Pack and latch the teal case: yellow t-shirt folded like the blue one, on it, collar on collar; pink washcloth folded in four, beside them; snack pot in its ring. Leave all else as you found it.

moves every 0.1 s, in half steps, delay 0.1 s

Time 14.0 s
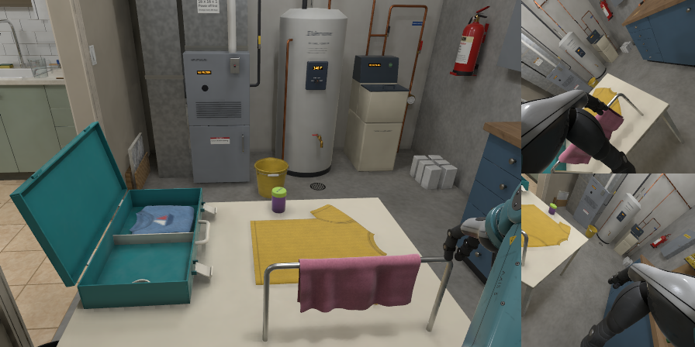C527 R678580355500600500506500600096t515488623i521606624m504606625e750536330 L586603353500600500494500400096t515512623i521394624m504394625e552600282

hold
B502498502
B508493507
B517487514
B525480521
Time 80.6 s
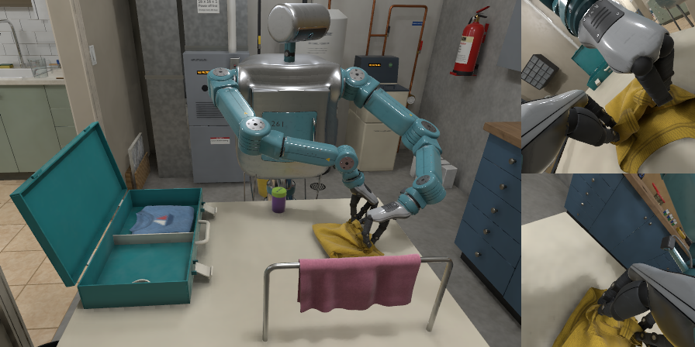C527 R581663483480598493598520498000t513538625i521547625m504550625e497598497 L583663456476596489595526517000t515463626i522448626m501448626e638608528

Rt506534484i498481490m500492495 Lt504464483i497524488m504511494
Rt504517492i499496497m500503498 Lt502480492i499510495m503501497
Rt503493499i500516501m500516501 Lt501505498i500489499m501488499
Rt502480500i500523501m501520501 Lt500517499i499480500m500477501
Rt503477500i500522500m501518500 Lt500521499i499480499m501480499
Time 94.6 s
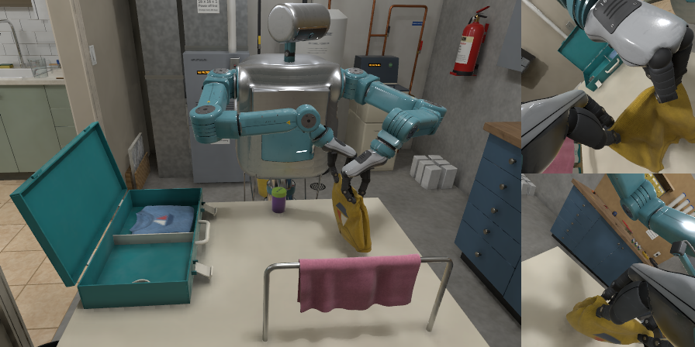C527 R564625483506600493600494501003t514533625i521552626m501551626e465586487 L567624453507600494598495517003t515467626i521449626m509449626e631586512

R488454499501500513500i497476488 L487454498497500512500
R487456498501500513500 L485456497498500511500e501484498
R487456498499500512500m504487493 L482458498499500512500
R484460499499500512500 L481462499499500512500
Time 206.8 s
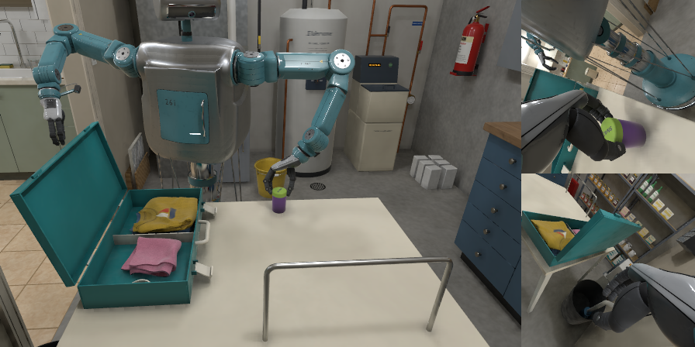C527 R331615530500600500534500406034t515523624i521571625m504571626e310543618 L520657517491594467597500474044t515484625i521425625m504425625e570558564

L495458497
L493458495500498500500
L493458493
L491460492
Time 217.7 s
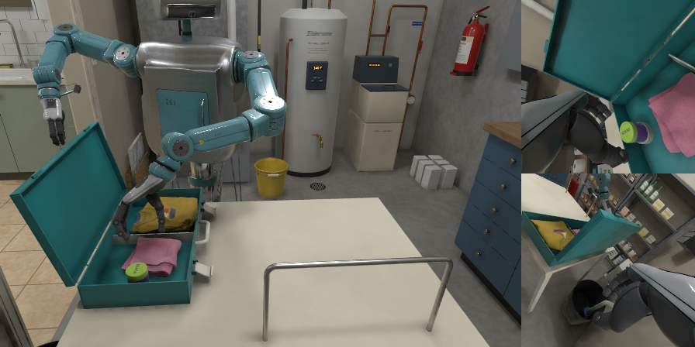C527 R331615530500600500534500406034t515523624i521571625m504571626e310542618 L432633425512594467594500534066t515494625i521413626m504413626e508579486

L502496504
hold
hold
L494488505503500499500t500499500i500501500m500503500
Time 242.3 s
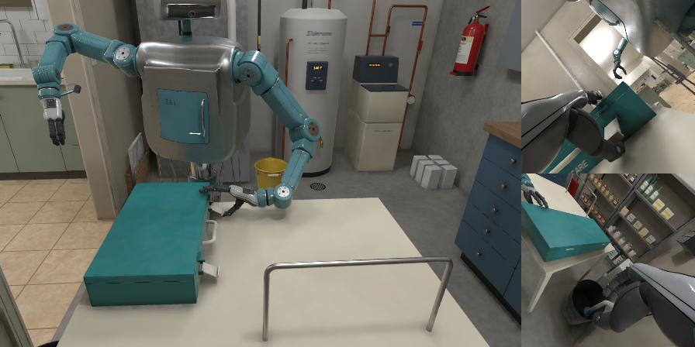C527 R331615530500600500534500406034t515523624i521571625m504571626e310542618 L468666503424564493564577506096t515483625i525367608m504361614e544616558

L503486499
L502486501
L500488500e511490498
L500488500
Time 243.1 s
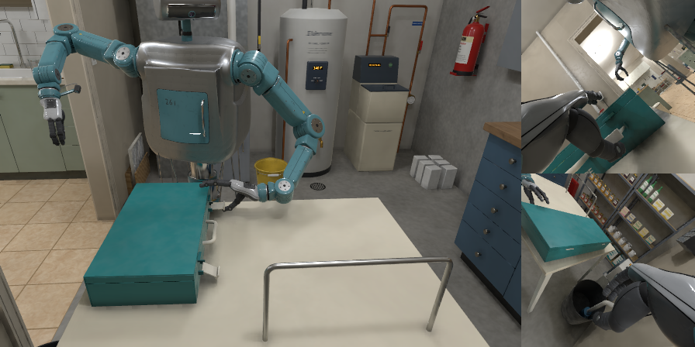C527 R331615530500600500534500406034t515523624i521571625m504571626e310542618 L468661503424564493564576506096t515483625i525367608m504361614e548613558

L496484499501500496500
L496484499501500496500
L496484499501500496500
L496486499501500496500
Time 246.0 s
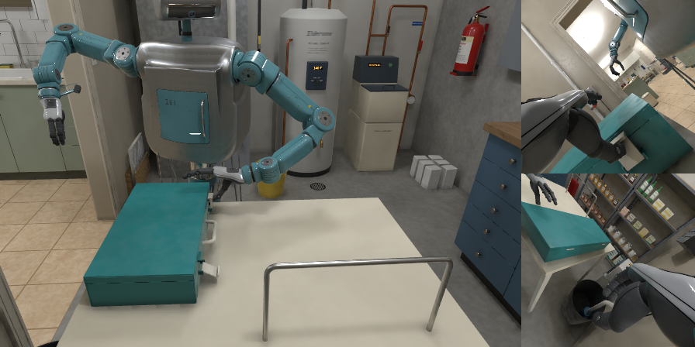C527 R331615530500600500534500406034t515523624i521571625m504571626e310542618 L458650502436576495576565507096t515485625i525367608m504361614e554605550

L497502501
hold
hold
L512502501
L523504501500498500500
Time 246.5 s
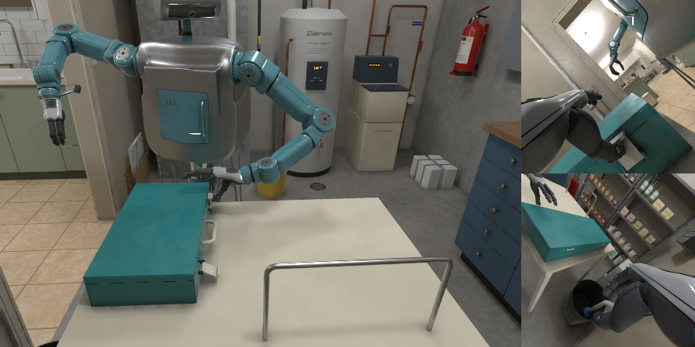C527 R331615530500600500533500406034t515523624i521571625m504571626e310542618 L459651502436576494576565507096t515484625i525367608m504361614e555605551

L532506500499498502500
L533506498501496503500
L530506491501494503500
L527504485499492502500
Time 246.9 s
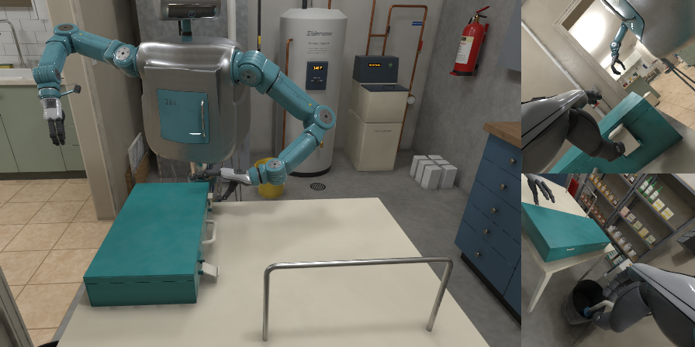C527 R331615530500600500534500406034t515523624i521571625m504571626e310542618 L465652502435576493575565509096t515482625i525367608m504361614e555604554

L526504472499492502500
L525504459501490503500e497504493
L524504451499490504500e492508487
L522504447498490503500
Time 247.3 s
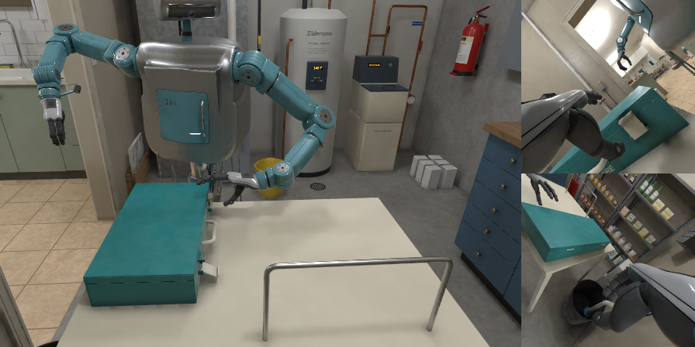C527 R331615530500600500533500406034t515523624i521571625m504571626e310542618 L470652495434574488573567513096t515482625i525367608m504361614e555605555

L517504446499488502500
L516506448501488503500
L515508450501488503500
L513508449499486502500
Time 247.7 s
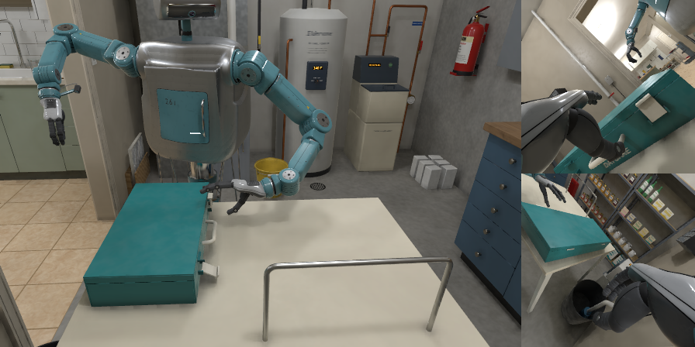C527 R331615530500600500534500406034t515523624i521571625m504571626e310542618 L475654482433572482570569520096t515482625i525367608m504361614e551609551

L511508445498486503500
L510508444498486503500e481516478
L510508444499486502500
L510508444499486502500
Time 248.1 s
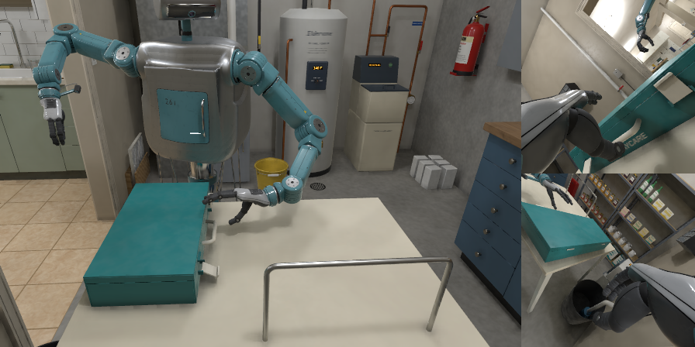C527 R331615530500600500533500406034t515523624i521571625m504571626e310542618 L477655471434571475566571525096t515482625i525367608m504361614e548612548

L508510442498486503500
L506510441498486503500
L508510442499488502500
L507512444499488502500
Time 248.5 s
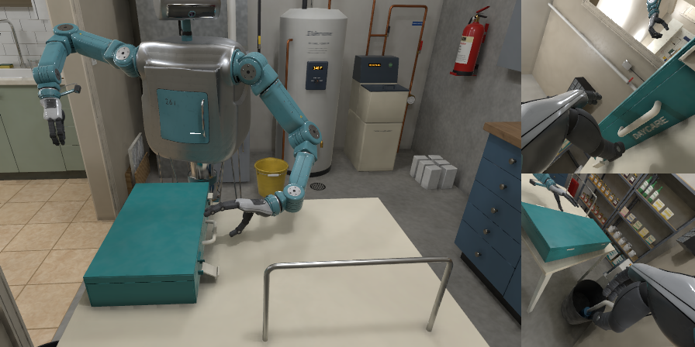C527 R331615530500600500534500406034t515523624i521571625m504571626e310542618 L479657457435569468561573531096t515482625i525367608m504361614e541616541

L507512447499488502500
L507512447498490503500e473506465
L506514448498492503500
L508514450499492502500
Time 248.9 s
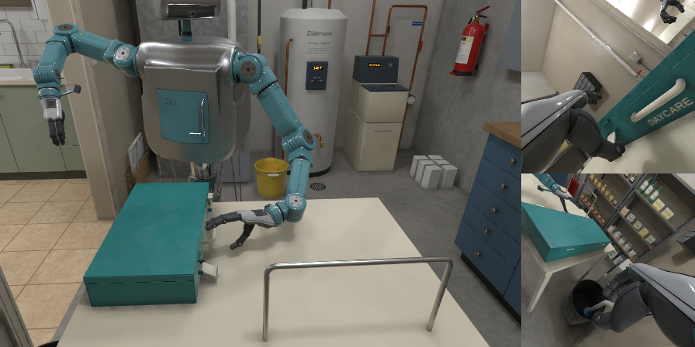C527 R331615530500600500533500406034t515523624i521571625m504571626e310542618 L480660445436567462557575534096t515482625i525367608m504361614e534618533

L506514453497492501500
L504514455496492502500
L504514459499492502500
L502514462499494502500
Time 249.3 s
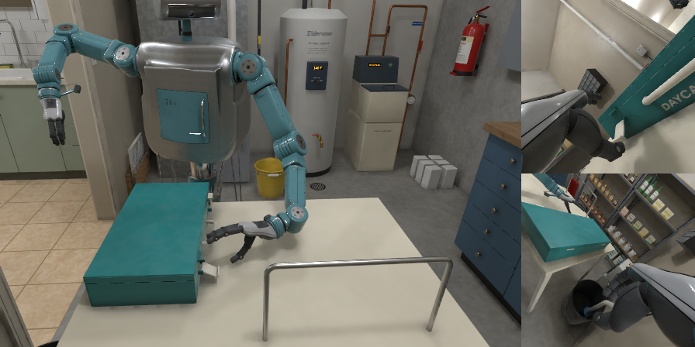C527 R331615530500600500534500406034t515523624i521571625m504571626e310542618 L481663436437565458554576536096t515482625i525367608m504361614e528619526

L496514466499496502500
L490514472
L485514475
L485512480
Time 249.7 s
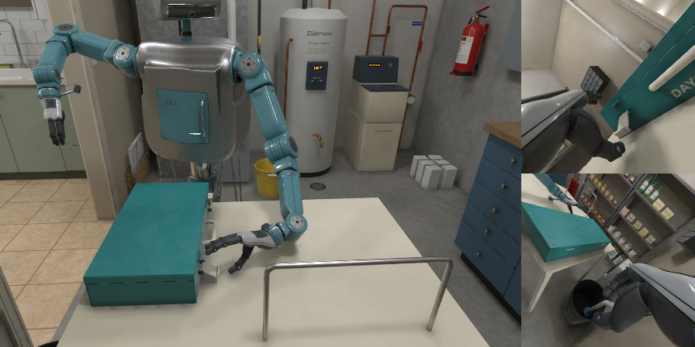C527 R331615530500600500533500406034t515523624i521571625m504571626e310542618 L480666429437564456553577536096t515482625i525367608m504361614e518616514

L489506488
hold
L500502500
hold
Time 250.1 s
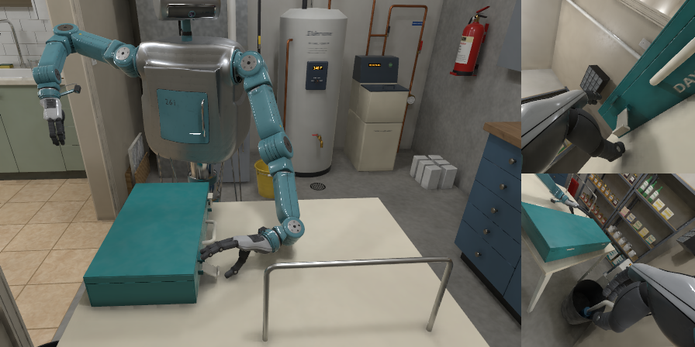C527 R331615530500600500534500406034t515523624i521571625m504571626e310542618 L478667427437564456553577537096t515482625i525367608m504361614e515615511

hold
L492500497
L485502494
L483502493
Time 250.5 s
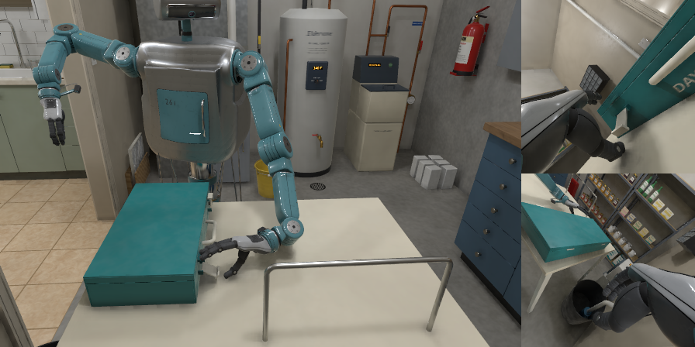C527 R331615530500600500534500406034t515523624i521571625m504571626e310542618 L477667427437564456553577537096t515482625i525367608m504361614e514614510

L485500494
L485502497
L487500498
L489500498
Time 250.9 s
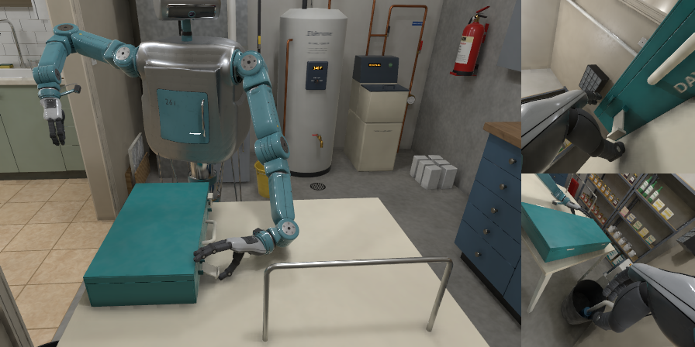C527 R331615530500600500534500406034t515523624i521571625m504571626e310542618 L474667426437564456553577537096t515482625i525367608m504361614e512614509

L493500500
L497498501
L502496501
L503492499
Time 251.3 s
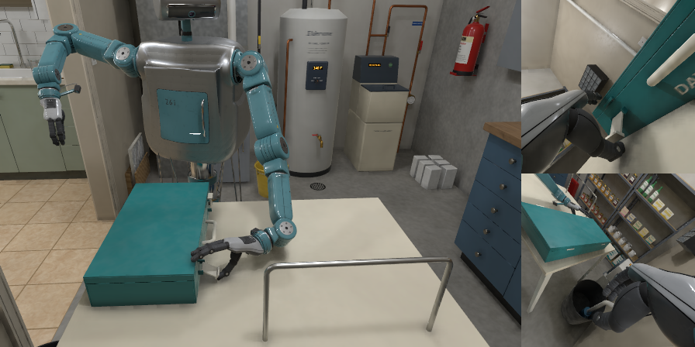C527 R331615530500600500534500406034t515523624i521571625m504571626e310542618 L472667426437564456553577537096t515482625i525367608m504361614e512615510

L503490499
L504488501
L503488502500502500500
L502486501
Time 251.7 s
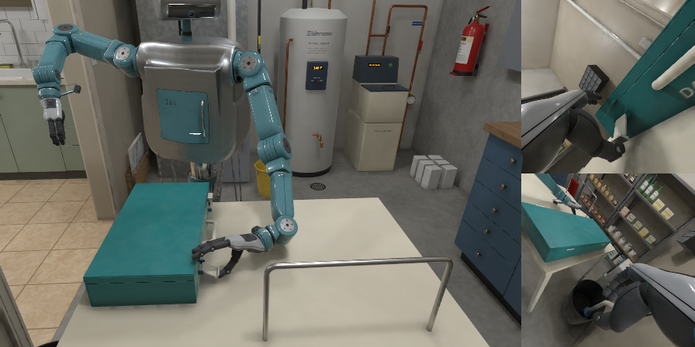C527 R331615530500600500534500406034t515523624i521571625m504571626e310542618 L473665426437564456553576537096t515483625i525367608m504361614e514616512

L502486501500502500500
L500488500500504500500
L498488499500504500500
L498486499500504500500
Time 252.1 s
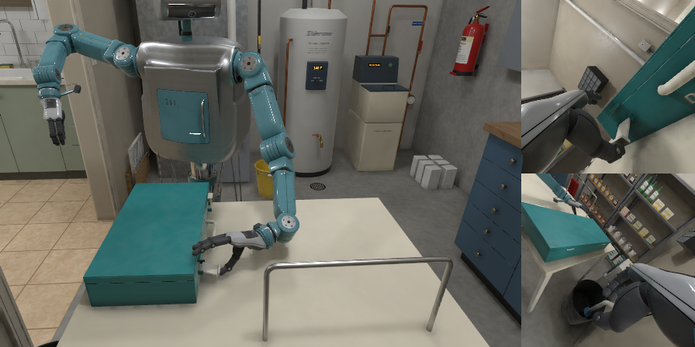C527 R331615530500600500534500406034t515523624i521571625m504571626e310542618 L474662426436565458554576535096t514485625i525367608m504361614e517616513

L497486501500506500500
L496486499500506500500
L493486500501506498500
L493484500502506497500
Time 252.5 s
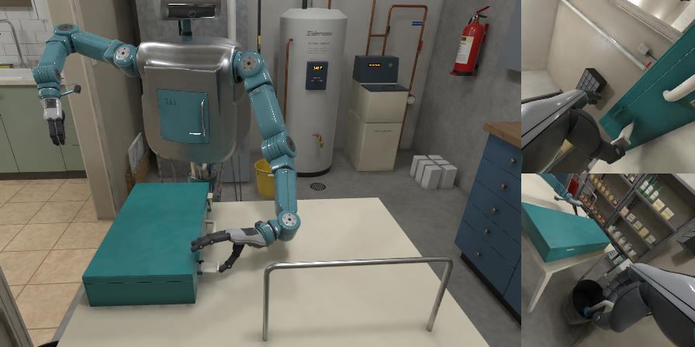C527 R331615530500600500534500406034t515523624i521571625m504571626e310542618 L473659426435565460556576534096t513485625i525367608m504361614e518615513

L493484500502508497500
L493486500502506497500
L493488500502506497500e513490495
L493488500502506497500e512490493
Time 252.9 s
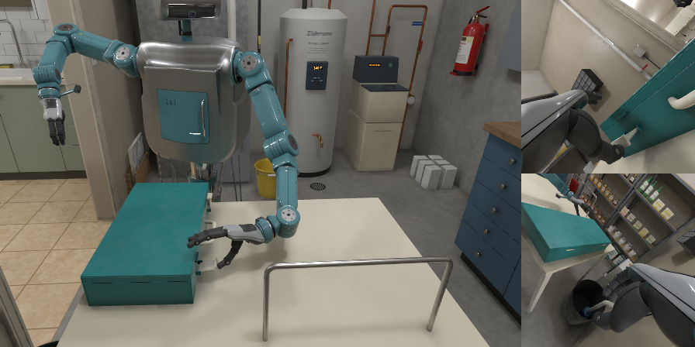C527 R331615530500600500534500406034t515523624i521571625m504571626e310542618 L472656426436568465560573532096t512485625i525367608m504361614e520613512

L491488499502504497500e506492495
L491490499503504495500
L490490500503504495500
L488492499502504497500
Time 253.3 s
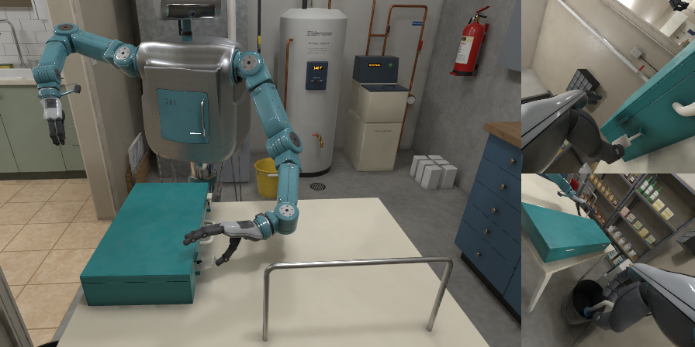C527 R331615530500600500534500406034t515523624i521571625m504571626e310542618 L471654426437571468563571531096t512485625i525367608m504361614e522612511

L488492499502506497500
L486492500502506497500
L486492500502504497500
L486494500502504497500
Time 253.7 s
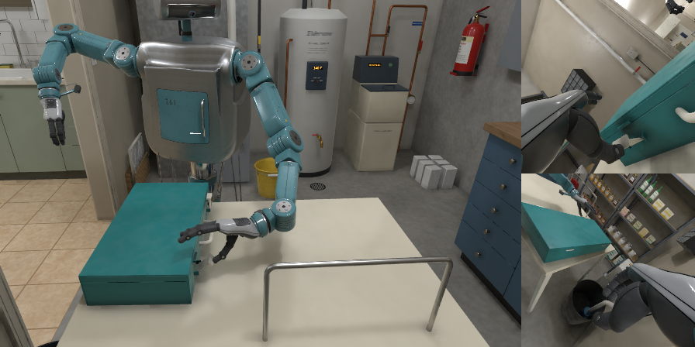C527 R331615530500600500534500406034t515523624i521571625m504571626e310542618 L469651426438573472567568530096t512485625i525367608m504361614e522610509

L486496500502504497500
L486498500502504497500
L486500500502504497500
L487500501
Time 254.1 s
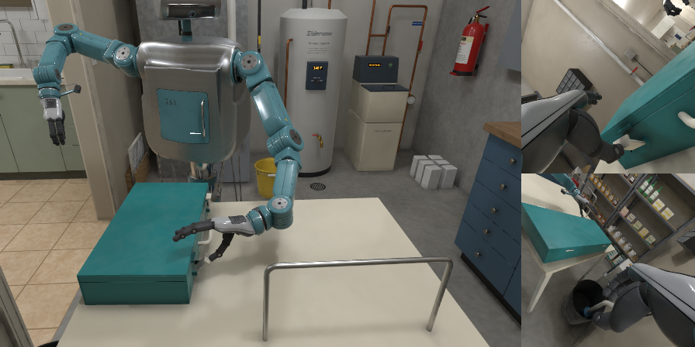C527 R331615530500600500534500406034t515523624i521571625m504571626e310542618 L467650425439575474569566529096t512484625i525367608m504361614e522609508

L487502501501504498500
L488502499501504498500
L488502499501502498500
L490504500
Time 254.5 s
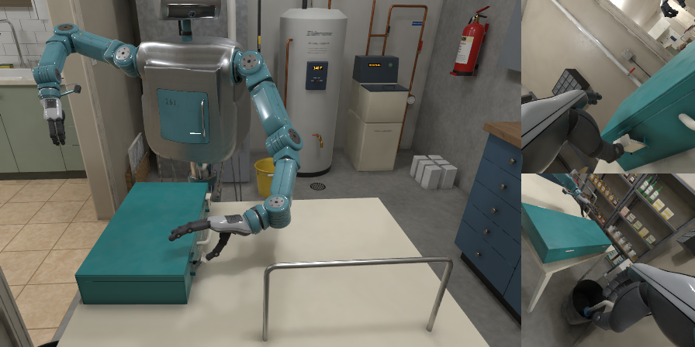C527 R331615530500600500534500406034t515523624i521571625m504571626e310542618 L465650425440576476571565527096t512483625i525367608m504361614e521608507

L490506500
L487508501
hold
L492508502
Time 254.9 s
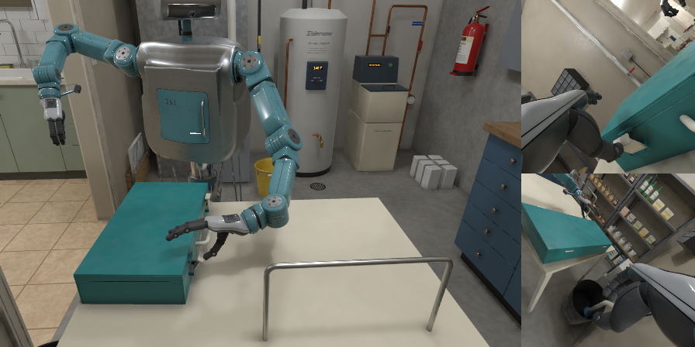C527 R331615530500600500534500406034t515523624i521571625m504571626e310542618 L463650425440577476572564527096t512482624i525367608m504361614e521608507

hold
hold
L496502502
L494500501
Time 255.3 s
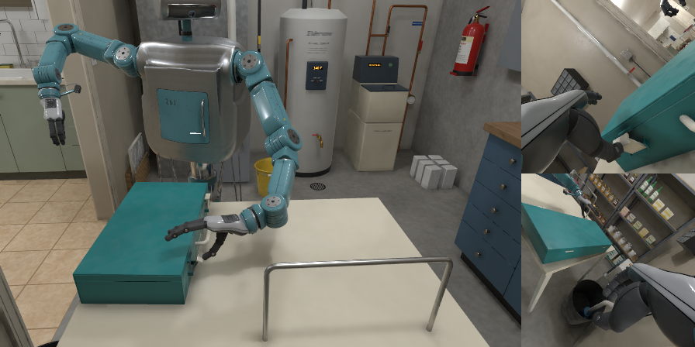C527 R331615530500600500534500406034t515523624i521571625m504571626e310542618 L463649425440577476572564527096t512482624i525367608m504361614e521608507

L494498501
L494498501
L494500501
L490498500
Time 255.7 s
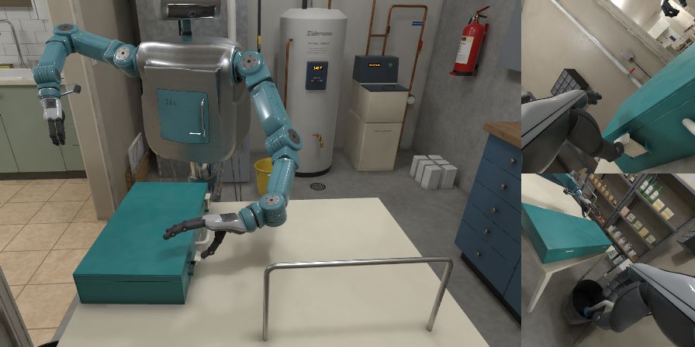C527 R331615530500600500533500406034t515523624i521571625m504571626e310542618 L462649425440577476572564527096t513482625i525367608m504361614e521608507

L490496500
L491496499
L493496500
L493496500
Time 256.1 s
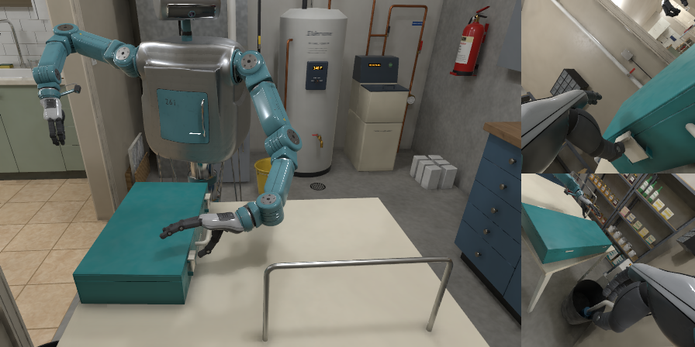C527 R331615530500600500534500406034t515523624i521571625m504571626e310542618 L460648425440577476571564528096t515482625i525367608m504361614e521608507

L493498500
L491498499
L491498499
L491500499
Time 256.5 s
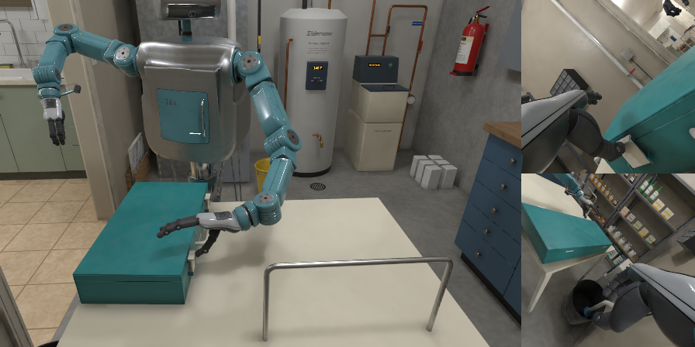C527 R331615530500600500534500406034t515523624i521571625m504571626e310542618 L458647425440577476571564528096t515483625i525367608m504361614e520608507

L493500500
hold
hold
hold
Rt500497500i500503500m500503500 L512496503t501517501i498517512m500524510
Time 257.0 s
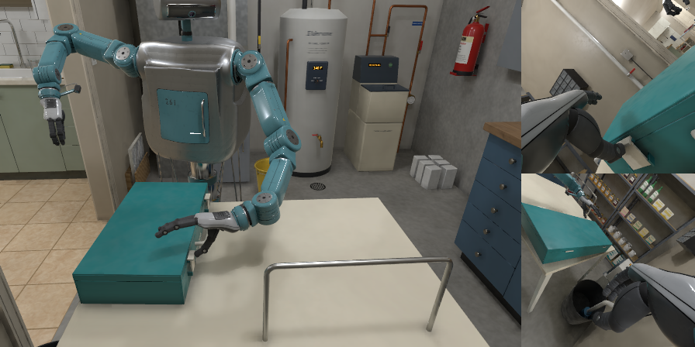C527 R331615530500600500534500406034t515523624i521571625m504571626e310542618 L457647425440577476572564528096t514484625i525367608m504361614e520608507

Rt500491500i500509500m500509500 L528494505500502500500t502534496i497523515m500531512
Rt500486500i500514500m500514500 L540490508t500531495m500525509
Rt500483500i500517500m500516500 L544486510t500515496i498514506m500513502
Rt500482500i500517500m500517500 L545482516501502498500t500501500i499507503
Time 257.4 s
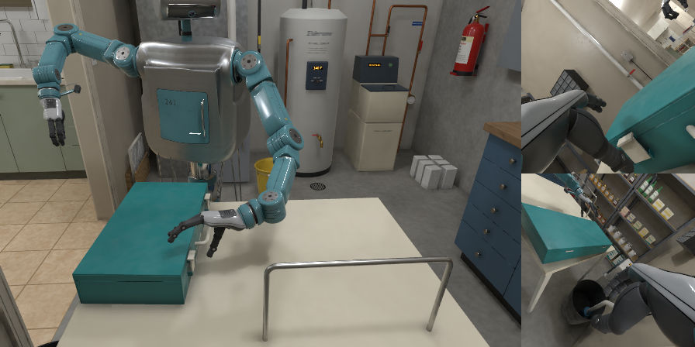C527 R331615530500600500533500406049t515515624i521579625m504579626e310542618 L462646426440577477572564527096t515511623i522387621m504388625e523608508

Rt500484501i500517500m500518500 L547478520502504497500e548484516
Rt500485499i500512499m500517499 L550474527502504497500m500501500e554480520
Rt500489498i500508499 L550470534502504497500
Ri500505498 L547466537502504497500
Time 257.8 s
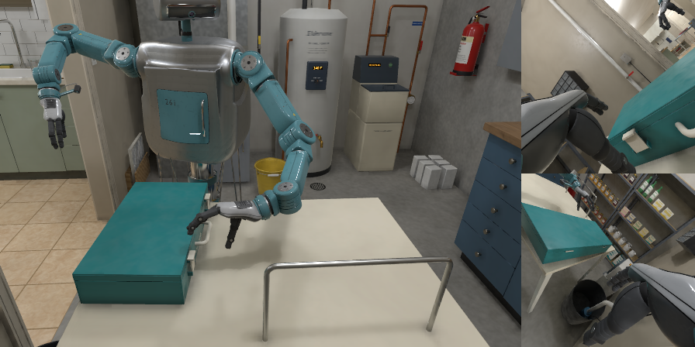C527 R331615530500600500534500406093t515494625i521601626m504601626e310542618 L473641431441578479574562526096t515513623i521394624m504393625e533605512

Rt500497499i500503499m500501500 L545466540502506497500
L541466543502506497500
Ri500501500 L538464543501506496500
L537464545501506496500
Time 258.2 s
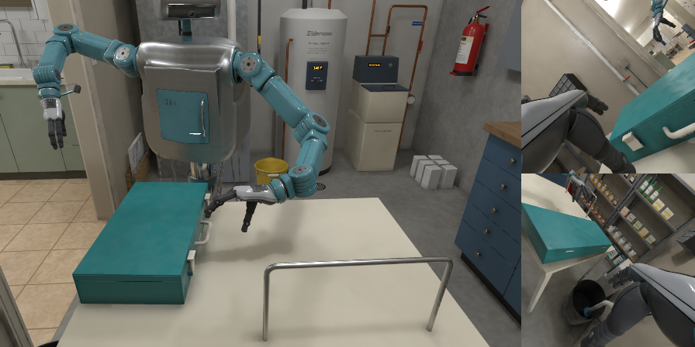C527 R331615530500600500534500406096t515488623i521605624m504606625e310542618 L482634439443580482576560525096t515512623i521394624m504394625e545600519

L534464545502506497500e548456533
L532466546502504497500
L532466546502504497500
L526468547502506497500
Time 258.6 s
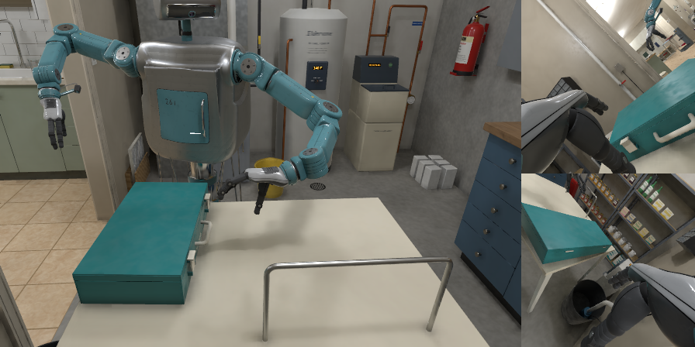C527 R331615530500600500534500406096t515488623i521606624m504606625e310542618 L491625451445582484579557523096t515512623i521394624m504394625e558588528

L523468545501506496500
L520470542501504496500e527460531
L516472540502504497500e520474531
L511478537e514486529
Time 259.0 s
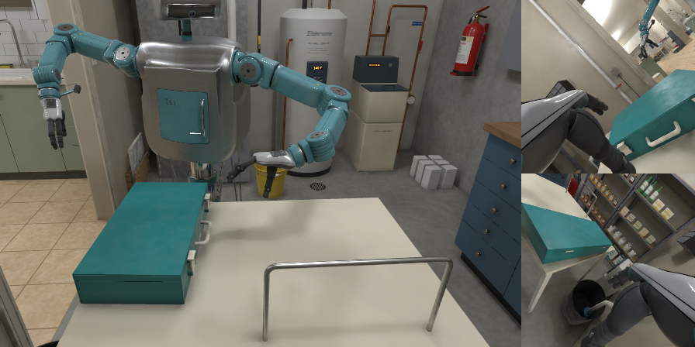C527 R331615530500600500534500406096t515488623i521606624m504606625e310542618 L495619459448584486581554520096t515512623i521394624m504394625e563581533

L509480530501504498500e509496526
L506488519e503504517
hold
hold
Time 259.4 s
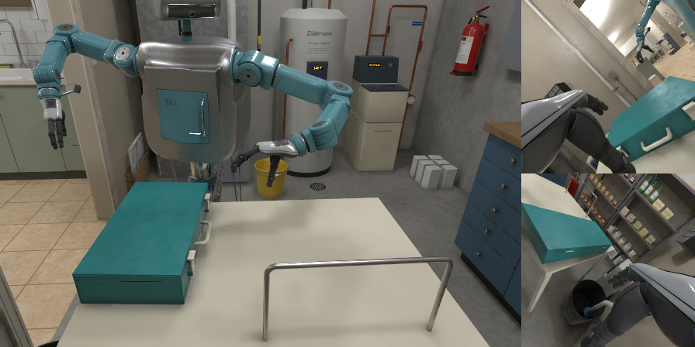C527 R331615530500600500534500406096t515488623i521606624m504606625e310542618 L497615465448585488583553519096t515512623i521394624m504394625e565579539

hold
hold
hold
hold
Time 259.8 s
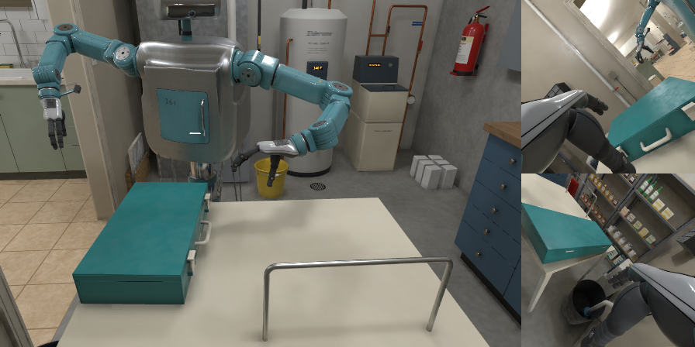C527 R331615530500600500534500406096t515488623i521606624m504606625e310542618 L497615465448585488583553519096t515512623i521394624m504394625e565579539

hold
hold
hold
hold
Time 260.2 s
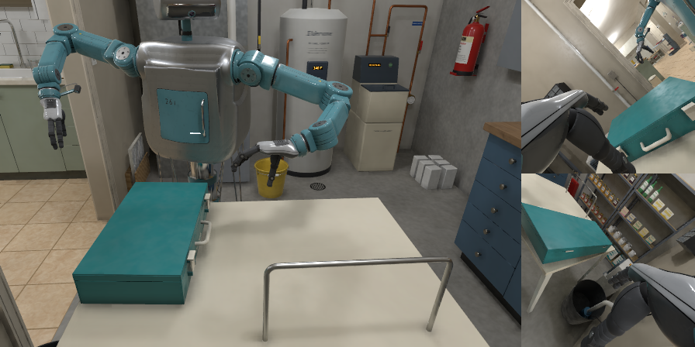C527 R331615530500600500534500406096t515488623i521606624m504606625e310542618 L497615465448585488583553519096t515512623i521394624m504394625e565579539

done
